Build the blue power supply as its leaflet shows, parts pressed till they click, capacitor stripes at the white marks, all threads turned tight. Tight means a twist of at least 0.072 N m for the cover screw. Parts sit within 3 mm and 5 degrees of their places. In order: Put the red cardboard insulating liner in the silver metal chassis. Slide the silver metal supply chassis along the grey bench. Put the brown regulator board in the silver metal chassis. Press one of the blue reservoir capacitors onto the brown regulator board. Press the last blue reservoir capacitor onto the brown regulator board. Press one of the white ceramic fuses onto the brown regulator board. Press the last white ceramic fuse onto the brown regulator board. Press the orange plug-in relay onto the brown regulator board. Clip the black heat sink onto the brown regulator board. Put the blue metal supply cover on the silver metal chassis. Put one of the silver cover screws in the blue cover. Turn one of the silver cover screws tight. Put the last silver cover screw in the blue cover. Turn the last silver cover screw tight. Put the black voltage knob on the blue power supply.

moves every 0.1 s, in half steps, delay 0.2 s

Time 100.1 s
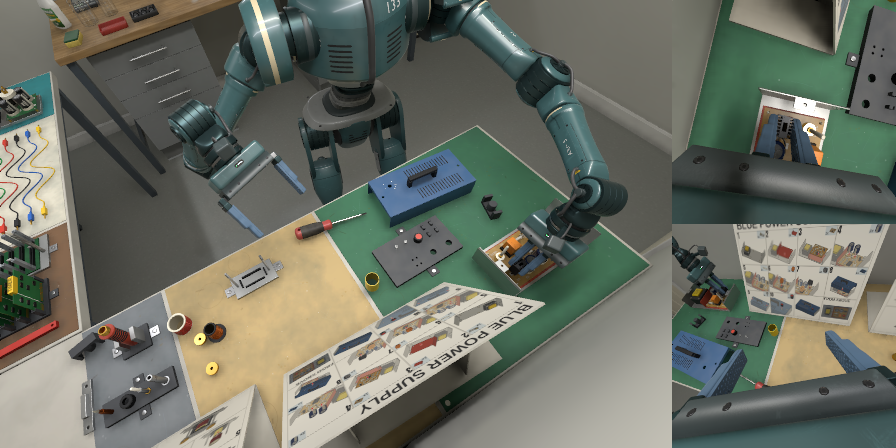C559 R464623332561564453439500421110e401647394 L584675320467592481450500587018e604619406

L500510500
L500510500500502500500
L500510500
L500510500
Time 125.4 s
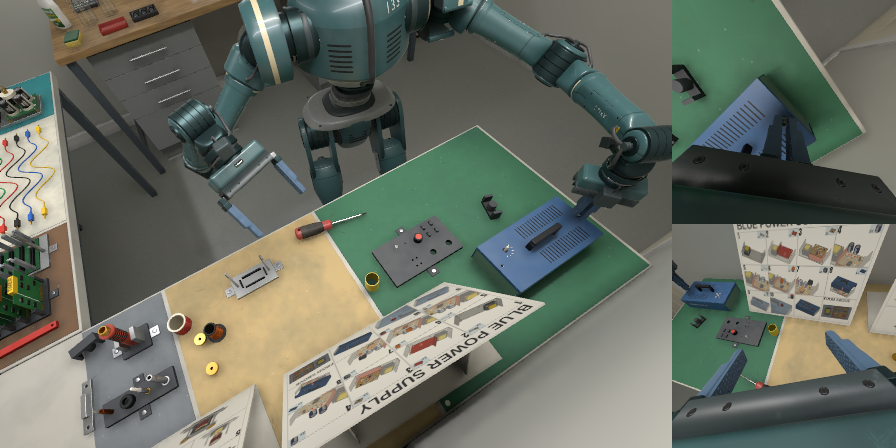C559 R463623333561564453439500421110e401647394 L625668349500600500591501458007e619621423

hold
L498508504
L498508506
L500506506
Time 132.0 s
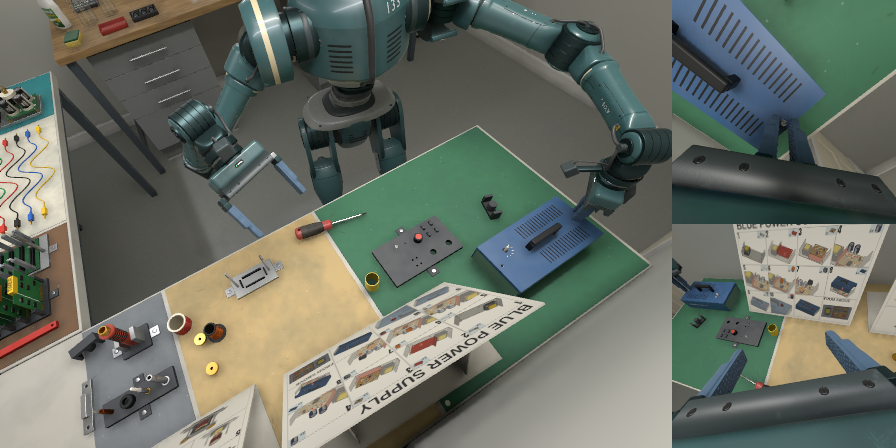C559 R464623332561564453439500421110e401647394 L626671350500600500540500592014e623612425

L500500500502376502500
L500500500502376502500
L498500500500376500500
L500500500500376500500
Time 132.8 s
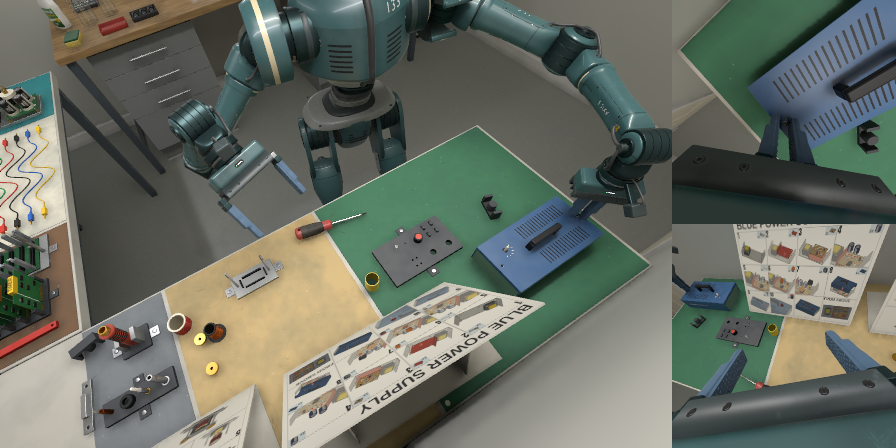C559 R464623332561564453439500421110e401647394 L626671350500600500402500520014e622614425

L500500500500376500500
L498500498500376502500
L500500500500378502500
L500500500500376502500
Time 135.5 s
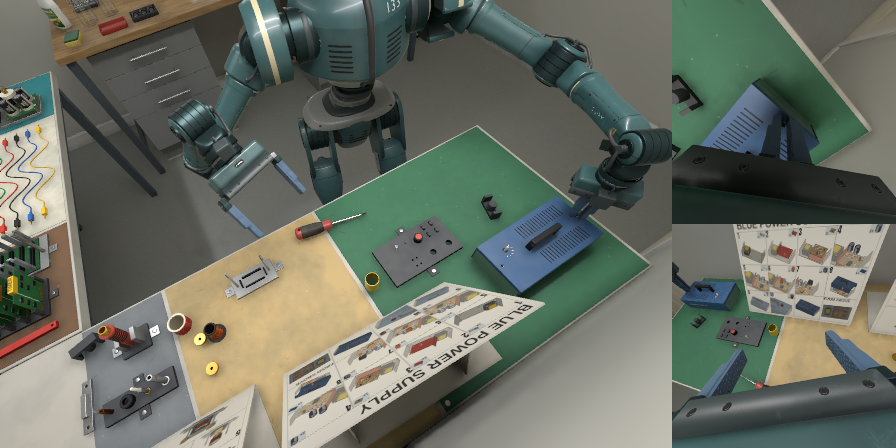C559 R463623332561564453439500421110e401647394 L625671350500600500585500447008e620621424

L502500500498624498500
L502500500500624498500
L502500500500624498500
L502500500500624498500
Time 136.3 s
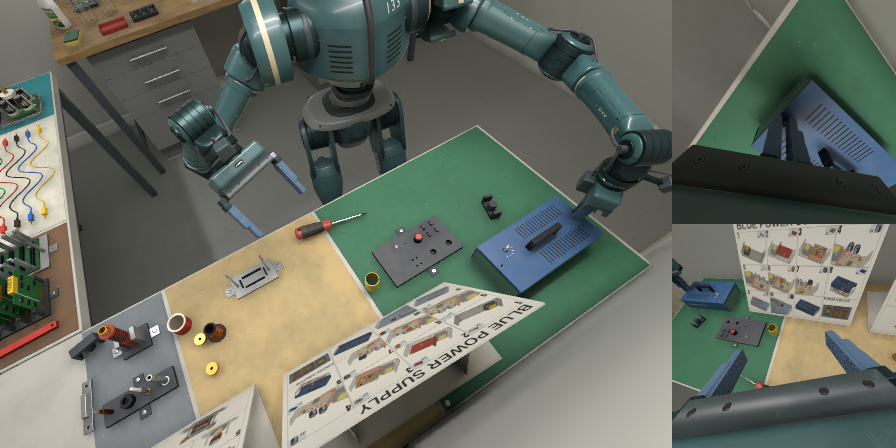C559 R463623332561564453439500421110e401647394 L625671349500600500437500422007e622617425

L502500502500626498500
L502500502500624496500
L502500502500624496500
L504502502500624498500
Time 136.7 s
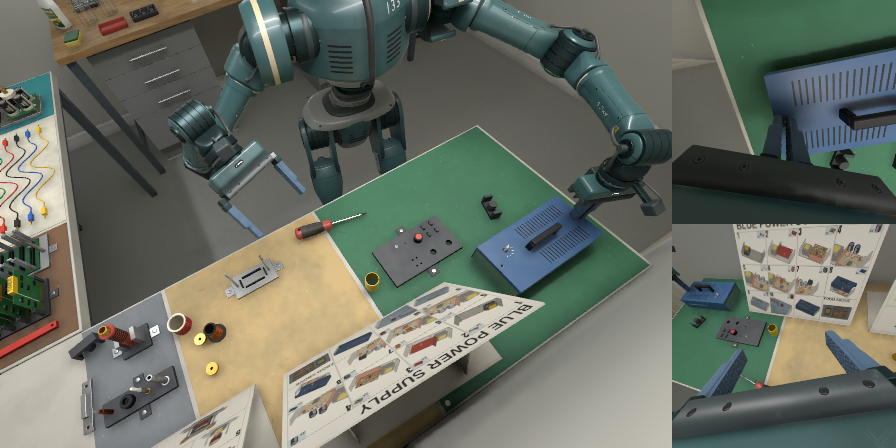C559 R463623332561564453439500421110e401647394 L625671349499600500400499500007e622615425

L504502502500624498500
L504502502500624498500
L504502502500624498500
L504502502500624498500
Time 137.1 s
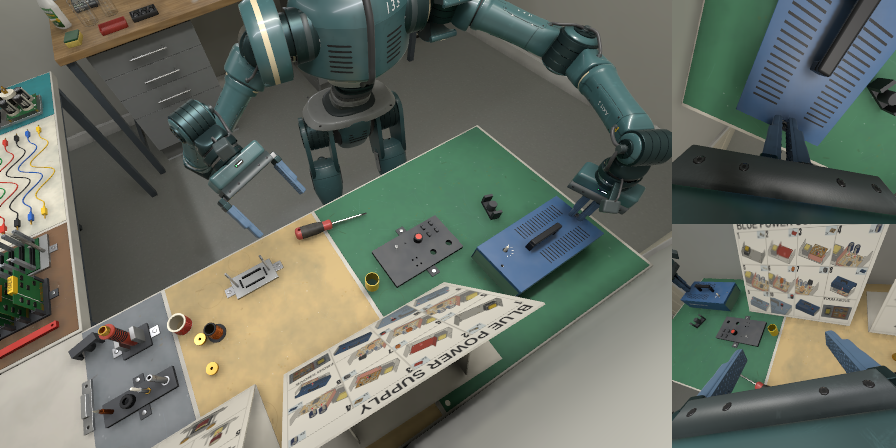C559 R463623332561564453439500421110e401647394 L625671349500600500438500578007e623614425

L504502502498624498500
L504500500498624498500
L504500500498626496500
L504500500498624496500
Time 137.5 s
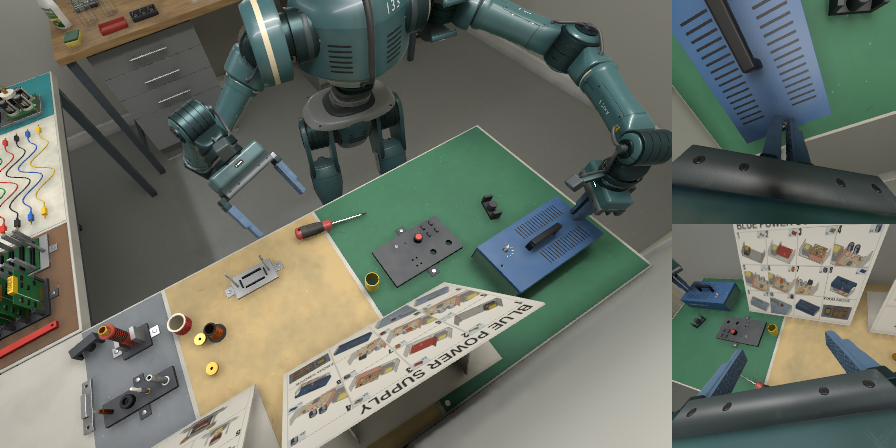C559 R463623332561564453439500421110e401647394 L625671350499600500510500599007e623613425

L504500500500616498500
L504500500500574498500
L504500500500528498500
hold
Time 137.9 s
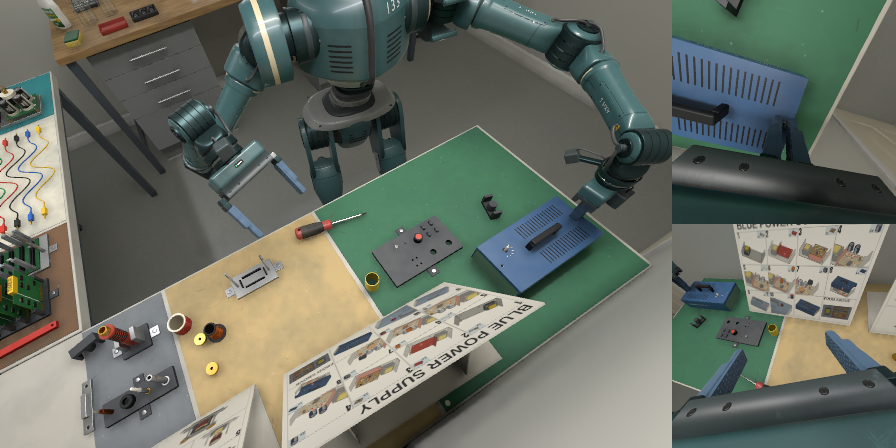C559 R463623332561564453439500421110e401647394 L625671350499600500584501554007e623611425

hold
L500500500500500500500
hold
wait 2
L502500500500482498510
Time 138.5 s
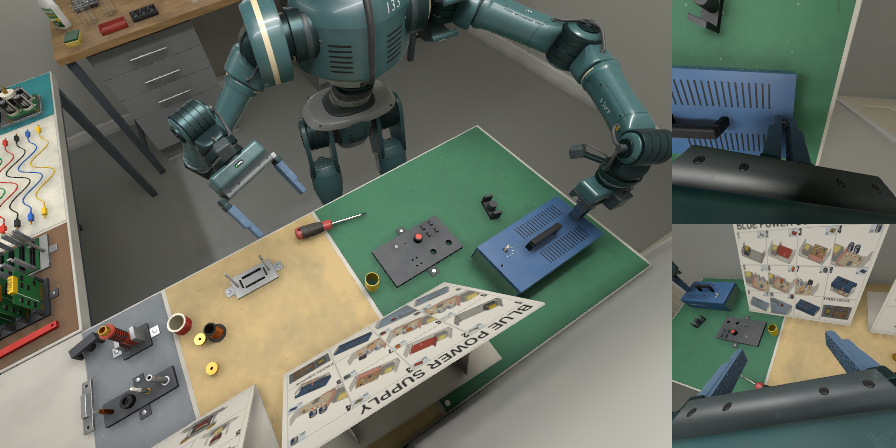C559 R464623332561564453439500421110e401647394 L625671350499600500594501533007e623611425

L504500500500462498506
L502500500500428500500
L500500500500396502500
L498500500500380502500
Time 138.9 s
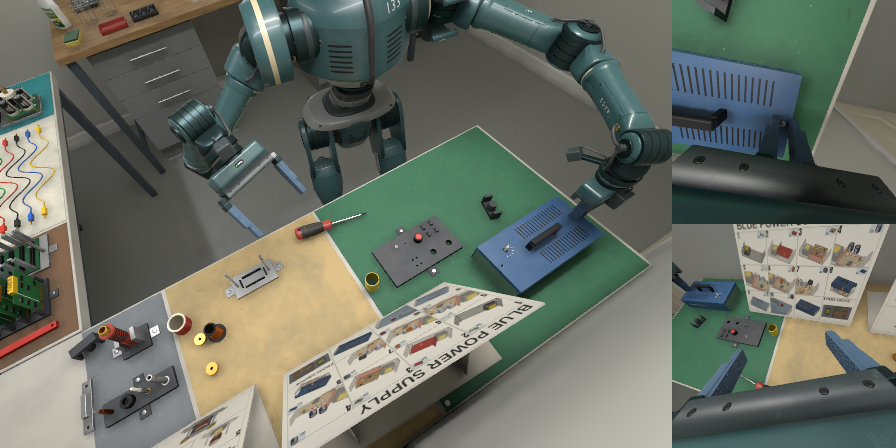C559 R464623332561564453439500421110e401647394 L626671350500600500586500550013e623611425

L498500500500378502500
L500500498500376502500
L500500498500376502500
L500500500500376502500
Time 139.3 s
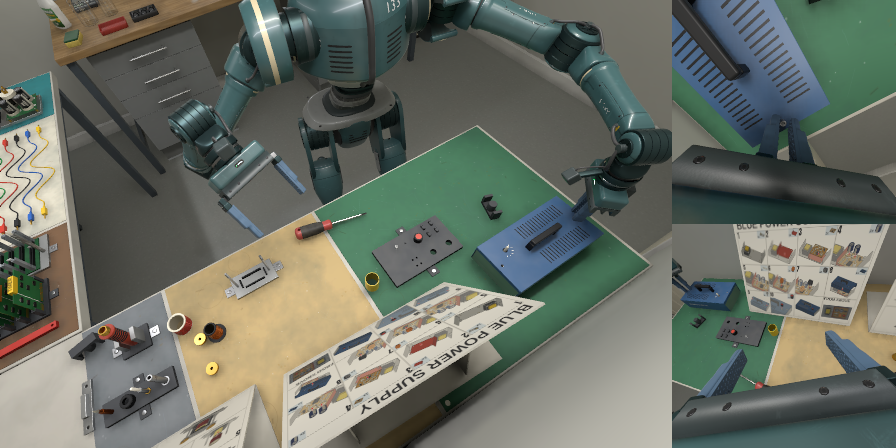C559 R464623332561564453439500421110e401647394 L626671350500600500519500598013e623612425

L500500502500376500500
L500500500502376500500
L500500500500374502500
L500500500500378502500
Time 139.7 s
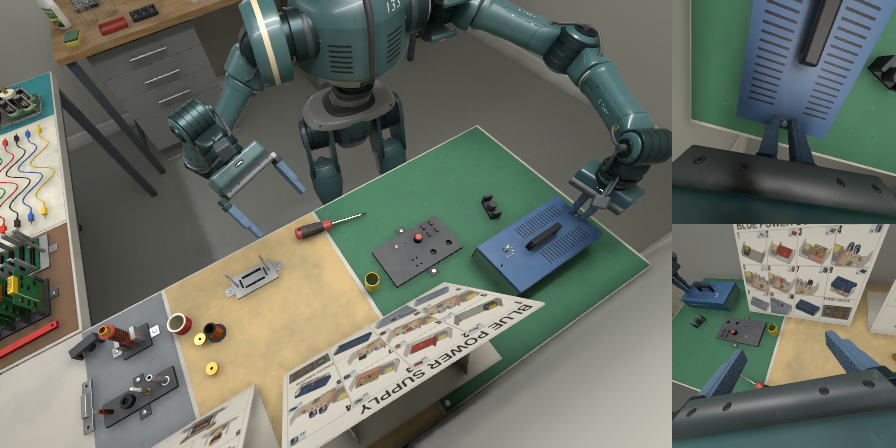C559 R464623332561564453439500421110e401647394 L626671350500600500435500576013e623614425

L502500500500378502500
L500500500500376502500
L500500500500374502500
L500500500500376502500
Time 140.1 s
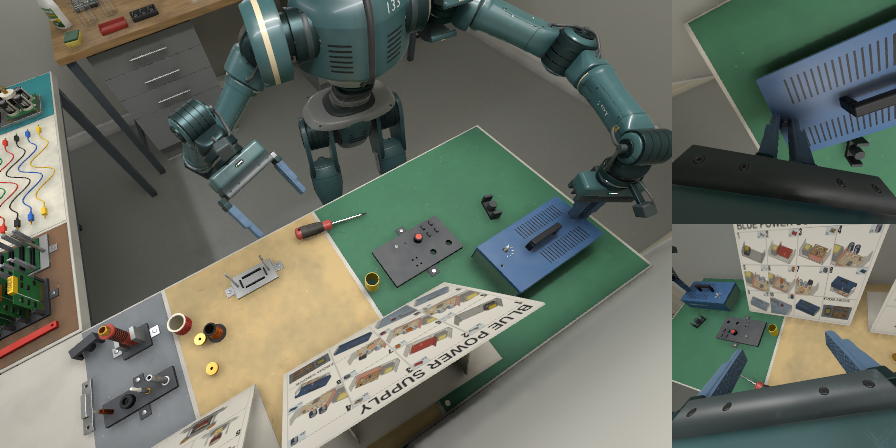C559 R464623332561564453439500421110e401647394 L626671350500600500400500498013e622615425

L500500500502376502500
L498500500502378502500
L498500500502376500500
L500500500500374500500
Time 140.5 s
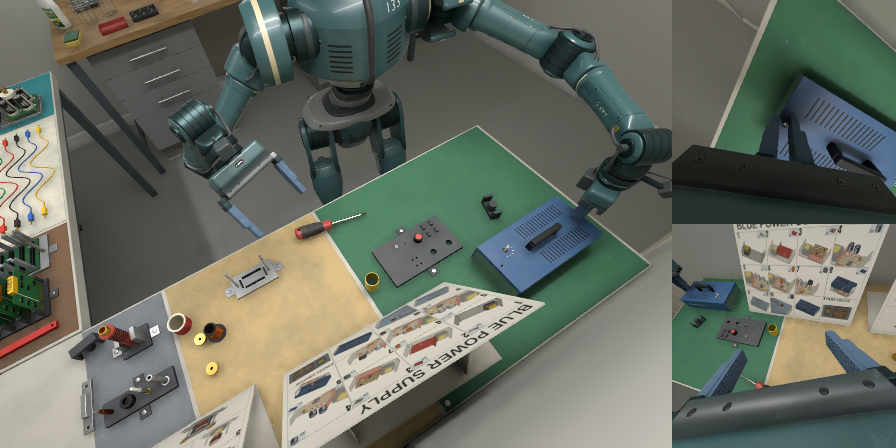C559 R464623332561564453439500421110e401647394 L626671350500600500431500428013e622616425

L500500500500376502500
L502500500500376502500
L500500500502378502500
L500500500500376502500
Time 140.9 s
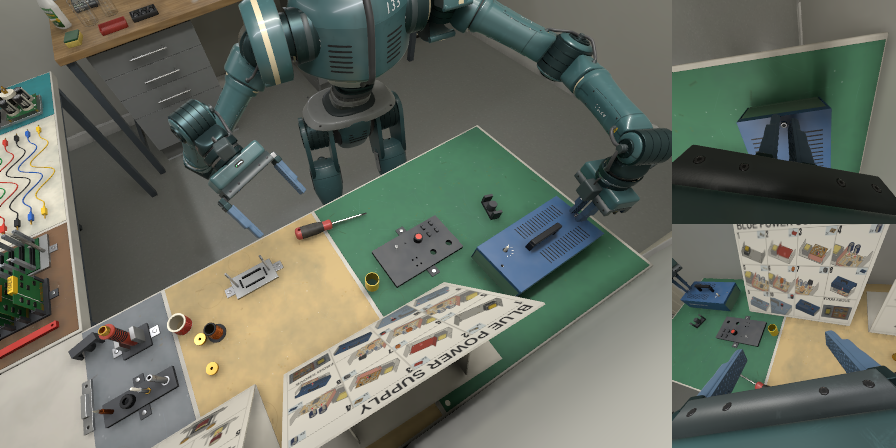C559 R464623332561564453439500421110e401647394 L626671350500600500524500403013e621618425

L500500500500384500500
L500500502500426500500
L498500500500470500500
L500500500
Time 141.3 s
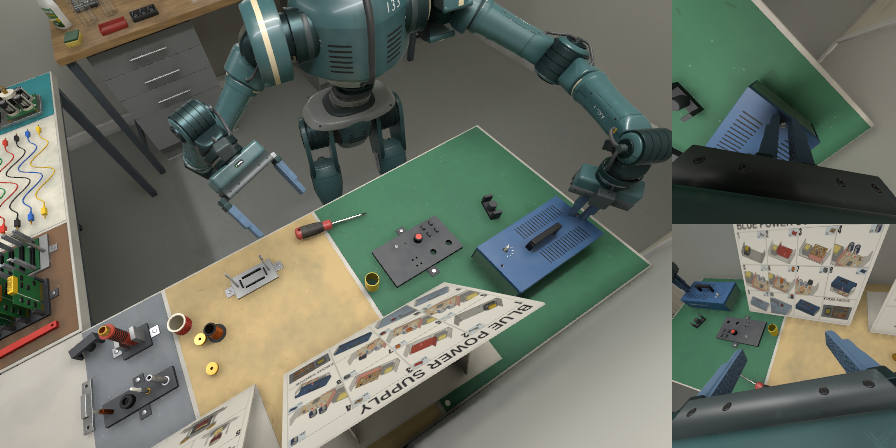C559 R464623332561564453439500421110e401647394 L626671350500600500588500453013e621620425

hold
L500500500500502500486
L500500500500516500500
L500500500500536500500
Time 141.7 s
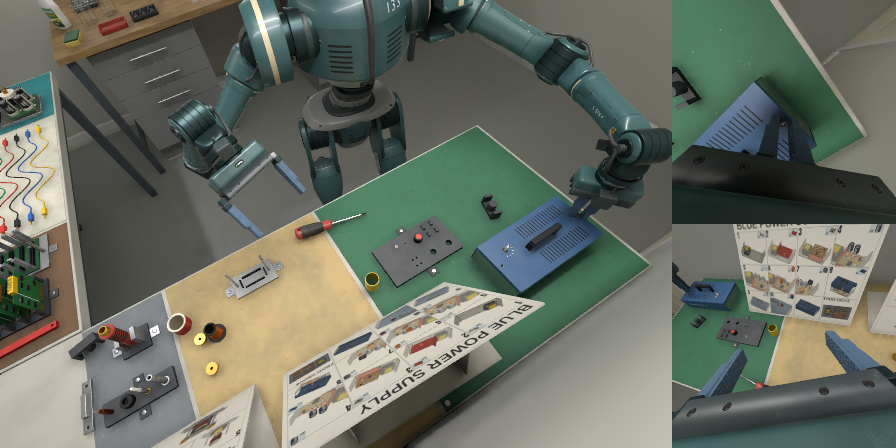C559 R464623332561564453439500421110e401647394 L626671350500600500591500457013e621620425

L502500498500572500500
L502500498500604498500
L502500500500620498500
L502500500500622498500
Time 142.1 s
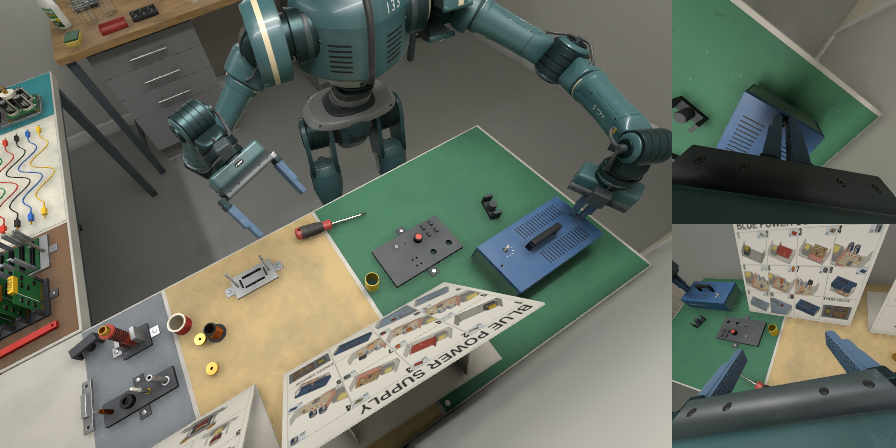C559 R463623333561564453439500421110e401647394 L625671350500600500569500427007e621620425

L500500500500624498500
L500500500500624498500
L500500500500624498500
L500500502500624498500
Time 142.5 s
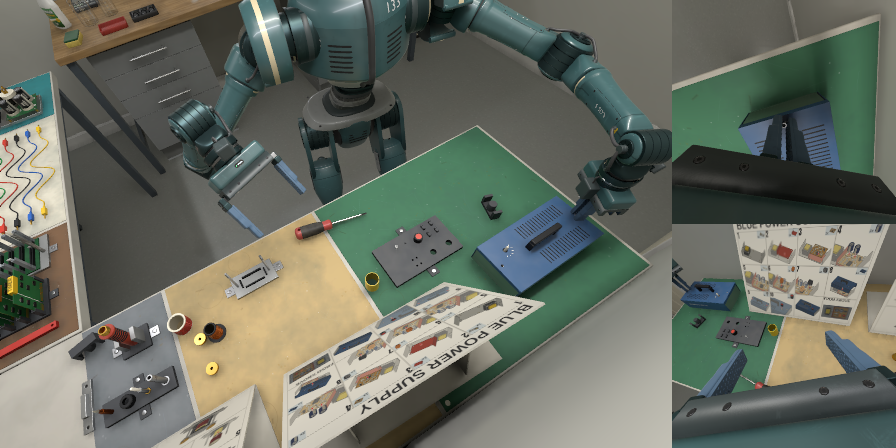C559 R464623332561564453439500421110e401647394 L626671349500600500487500401007e621618425

L500500502500624498500
L500500502500624498500
L502500502500624498500
L502500504500622498500
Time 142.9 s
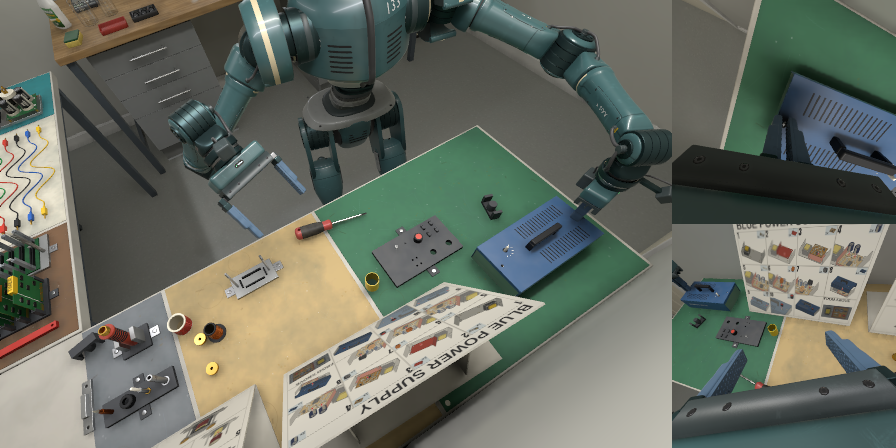C559 R464623332561564453439500421110e401647394 L625671349500600500415500448007e622616425

L502500504500624498500
L502500504500624498500
L504500504500624498500
L504500504500624496500
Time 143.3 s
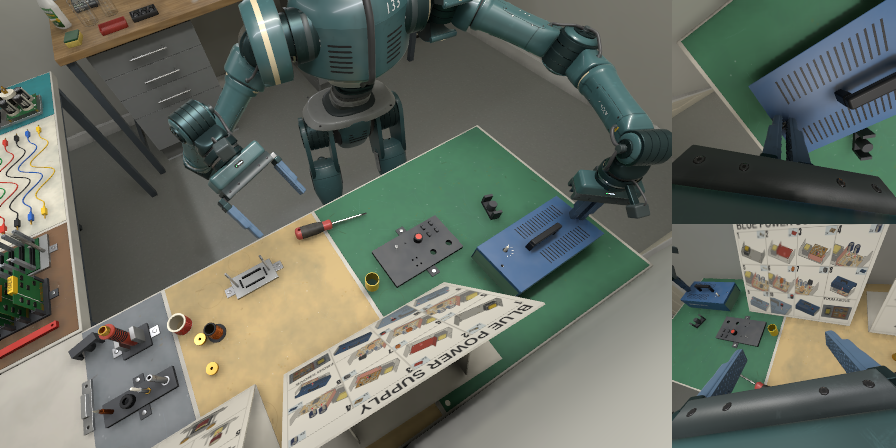C559 R463623332561564453439500421110e401647394 L625671349500600499403500523007e623614425

L504500502500622496500
L504500502500624496500
L506500502500624496500
L506500502500626498500
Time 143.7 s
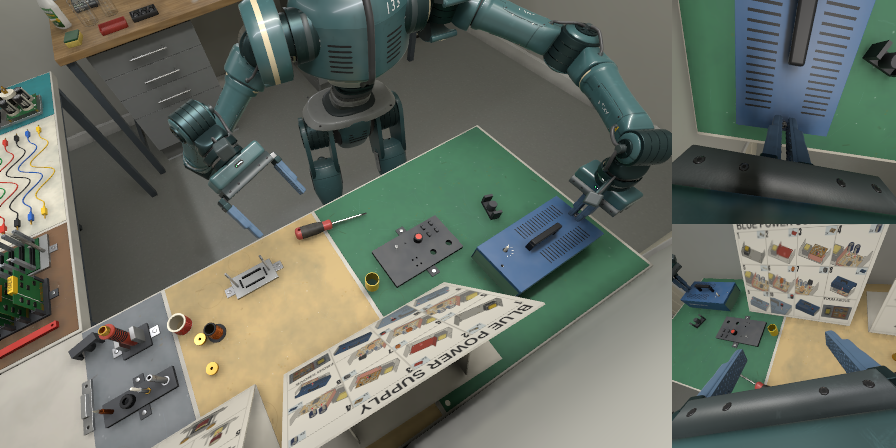C559 R463623332561564453439500421110e401647394 L625671349499600500466500594007e623613425

L506500500500624498500
L506500500498622498500
L506500500498624498500
L504500500498616498500
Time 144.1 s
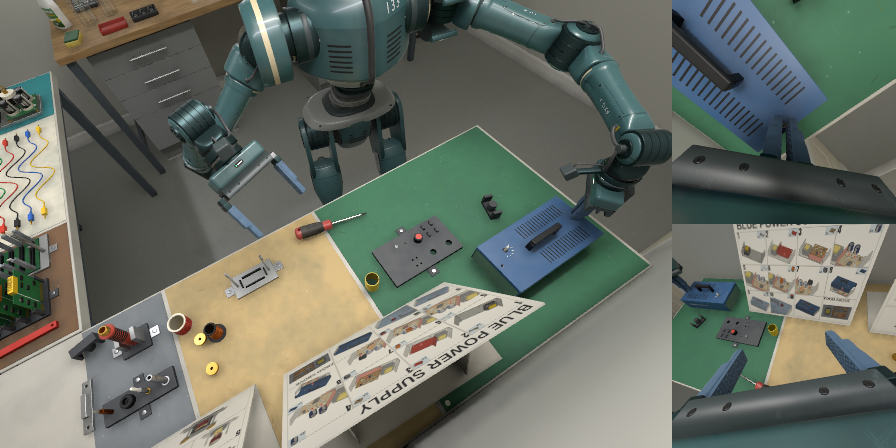C559 R463623332561564453439500421110e401647394 L625671350499600501543500590007e623612425

L504500498498574498500
L504500498498530498500
hold
hold
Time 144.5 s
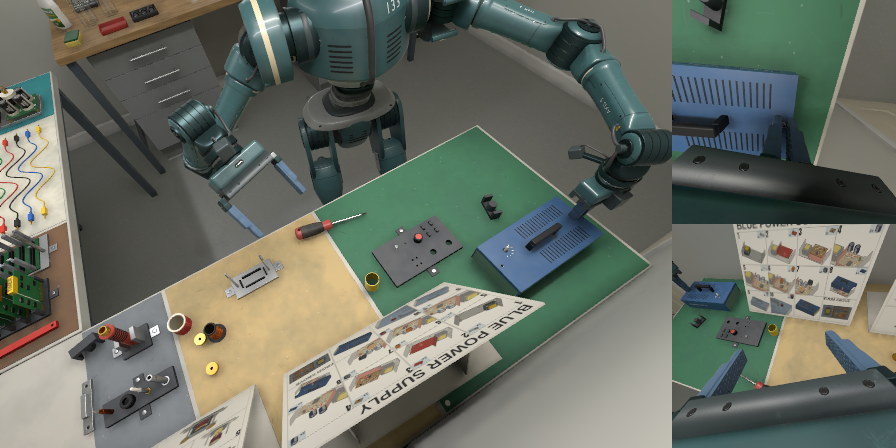C559 R463623332561564453439500421110e401647394 L625671350499600501593500537007e623611425

L500500500500500500500
hold
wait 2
L502500498500482500510
L504500498500462500506
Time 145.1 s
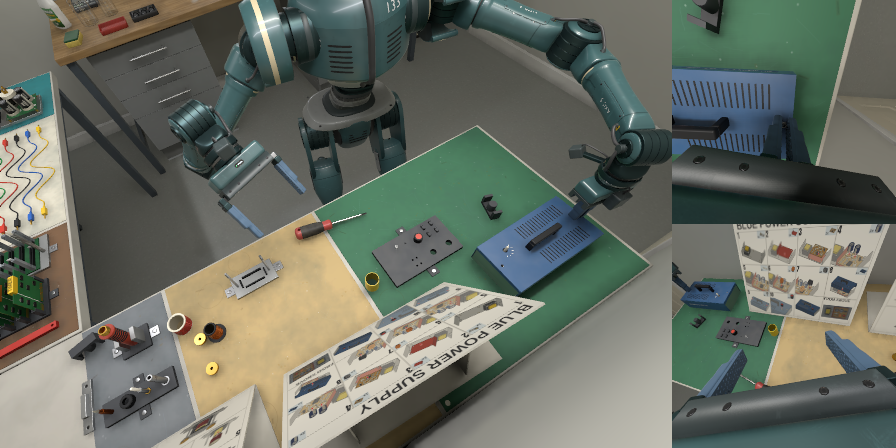C559 R464623332561564453439500421110e401647394 L625671350499600500594500533007e623611425

L502500498500426500500
L500500500500396500500
L500500500500380500500
L500500500500376502500
